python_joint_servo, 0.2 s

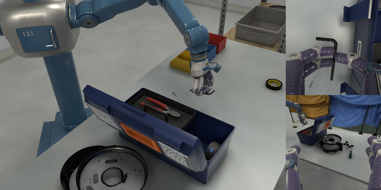R joints 171 66 106 24 -50 -19, 544 -254 370, 41 90 -14, 91 -40 8, 126, tips 0 -75 146, 12 74 147, -12 74 147. L joints 155 65 74 -65 -59 119, 511 657 157, 19 14 -97, 67 -74 2, 0, tips 0 10 129, 12 -6 131, -12 -7 130. Torso joints 648. Camera 1366 344 853, -79 7 -61, 12 99 -5
right.servo_j([2.981, 1.152, 1.852, 0.413, -0.868, -0.339])
right.gripper.move(0.126)
right.move_thumb(0.000, -0.075, 0.146)
right.move_index(0.012, 0.074, 0.147)
right.move_middle(-0.012, 0.074, 0.147)
left.servo_j([2.704, 1.129, 1.285, -1.126, -1.032, 2.085])
left.gripper.move(0.000)
left.move_thumb(0.000, 0.010, 0.129)
left.move_index(0.012, -0.006, 0.131)
left.move_middle(-0.012, -0.007, 0.130)
torso.move(0.648)

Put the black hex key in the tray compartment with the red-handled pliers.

right.servo_j([2.981, 1.153, 1.852, 0.412, -0.867, -0.338])
left.servo_j([2.779, 1.084, 1.388, -1.162, -1.016, 2.219])
left.move_thumb(0.000, 0.007, 0.127)
left.move_index(0.012, -0.003, 0.129)
left.move_middle(-0.012, -0.005, 0.130)
